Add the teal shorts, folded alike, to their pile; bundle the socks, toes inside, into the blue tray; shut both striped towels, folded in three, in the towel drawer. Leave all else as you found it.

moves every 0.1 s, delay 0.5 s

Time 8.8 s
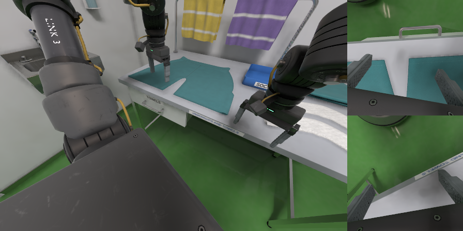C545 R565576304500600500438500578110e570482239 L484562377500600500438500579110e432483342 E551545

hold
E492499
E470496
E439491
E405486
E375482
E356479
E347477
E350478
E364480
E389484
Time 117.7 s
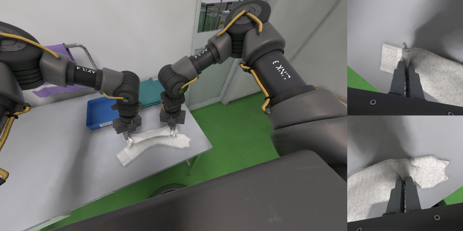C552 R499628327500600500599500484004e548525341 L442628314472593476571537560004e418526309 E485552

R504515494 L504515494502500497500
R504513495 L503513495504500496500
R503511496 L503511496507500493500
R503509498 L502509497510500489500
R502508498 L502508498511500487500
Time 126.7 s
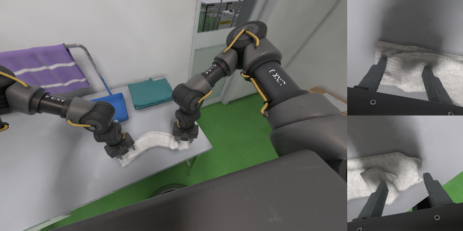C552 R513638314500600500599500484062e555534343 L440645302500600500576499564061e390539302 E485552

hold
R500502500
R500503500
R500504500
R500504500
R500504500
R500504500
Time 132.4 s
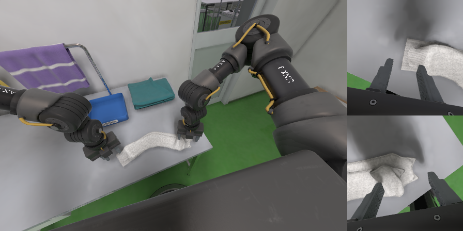C552 R515634316500600500599500485077e558531343 L429628293500600500577500564041e378525291 E485552

hold
R500500500
hold
R500504499500499500492 L499500500
R502510499
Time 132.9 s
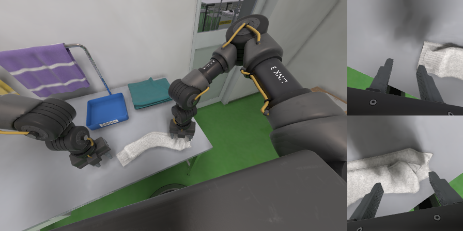C552 R509634317500600500599500484080e553531343 L424628287500600500577500564041e373524287 E485552

R503516498500498500484
R502518499500497501500
R501518499e497514501
R501518500
R501514500
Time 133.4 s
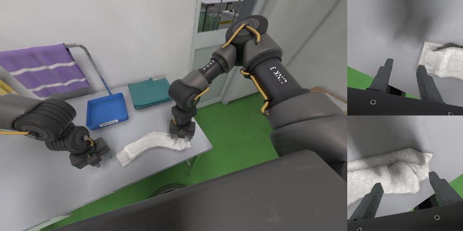C552 R509635316500600500599500485076e553532343 L423628287500600500577500564041e373524287 E485552

hold
R500502500
hold
hold
hold
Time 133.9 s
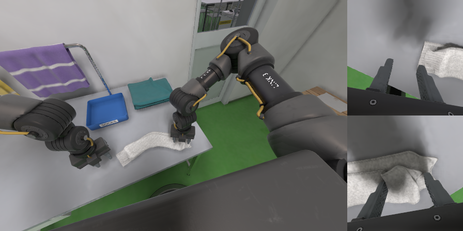C552 R510644316500600500599500488064e552540344 L423628287500600500577500564041e373524287 E485552

R500501500
R500503500
R500504500
R500503500
R500503500
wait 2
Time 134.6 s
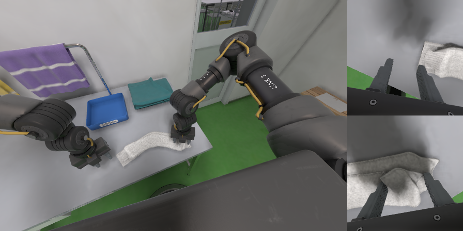C552 R510645316500600500599500488064e552540344 L423628287500600500577500564041e373524287 E485552

R499502500500500499494
R498503500
R497503500500500499490
R498502500
R498502500500500500494
R497503500
R497503500500500499495
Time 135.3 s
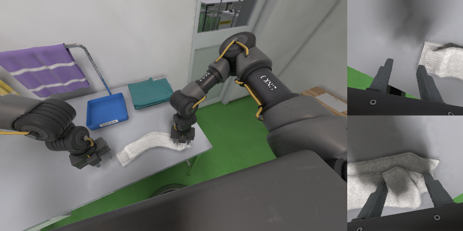C552 R509645316499600500599501488058e552541344 L423628288500600500577500564041e373524287 E485552

R497502500
R497502500499500499495
R497503500
R497503500500500500495
R497503500
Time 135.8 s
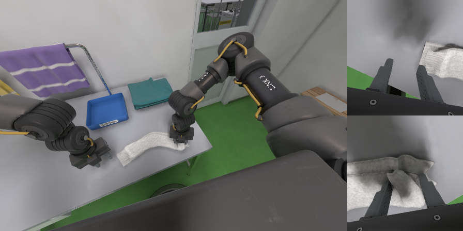C552 R508645316499600501599501488043e550541344 L423628288500600500577500564041e373524287 E485552

R497503501500500499495
R497503501
R497502500500500499495
R497503500
R498503500499499500495
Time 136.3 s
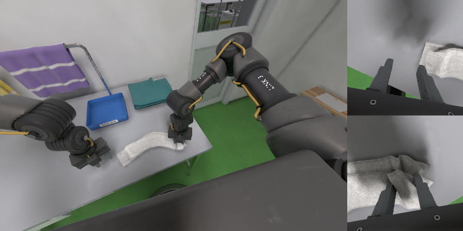C552 R506645316499600501599501488033e549541344 L423628288500600500577500564041e373524287 E485552

R497503500
R498502500500500500494
R497502500
R497503500500500499493
R495503501500500499494
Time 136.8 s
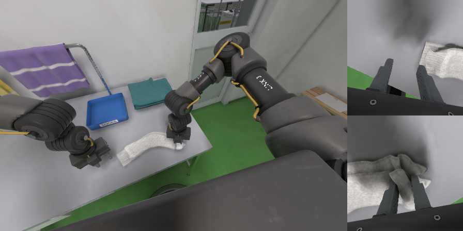C552 R505645317500600501599501488019e548541343 L423628287500600500577500564041e373524287 E485552

R496503501
R497503501500500500500
R499502500 L500500501
hold
R500503500
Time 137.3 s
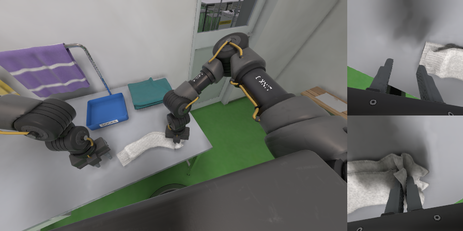C552 R504645317500600500599500488007e547541343 L423628288500600500577500564041e373524287 E485552

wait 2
R499497500
R499493500
R497487500499499499500
R495483500499499498500
R492481500499499497500
R489482500500499497500
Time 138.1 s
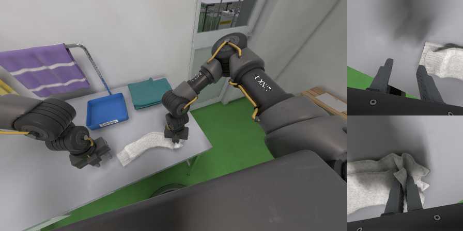C552 R503645317500600500599500488007e546541343 L423628288500600500577500564041e373524287 E485552

R487483500500498497500
R485485501499498497500
R483487501499498497500
R483490501499498496500
R482491501499498496500
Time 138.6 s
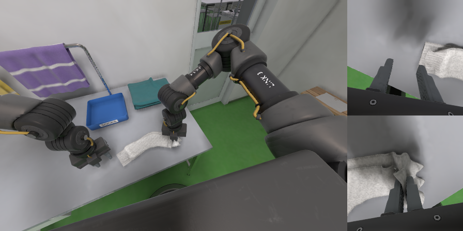C552 R499637317503600499599497489007e542534342 L423628288500600500577500564041e373524287 E485552

R481492501499498496500
R480495501499497496500
R480498501500497496500
R480500501500497496500
R479502501499498496500e473501488
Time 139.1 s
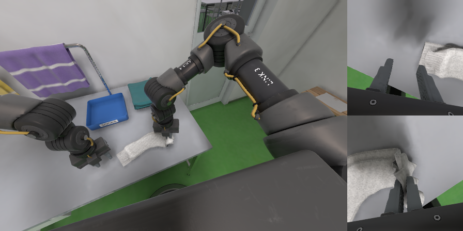C552 R493632318508600498599492492007e535530339 L423628288500600500577500564041e373524287 E485552

R480504501499498496500e474502488
R481505501499498497500e476503488
R482507500499498497500
R483509501499498497500
R484513501500498497500
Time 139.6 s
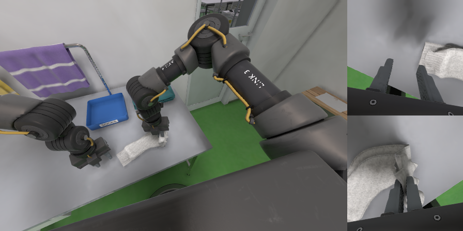C552 R482630318516599497599484497007e521529334 L423628288500600500577500564041e373524287 E485552

R486516501500498497500
R490518500
R493518500500499499500
R496516500500499499500
R498512500
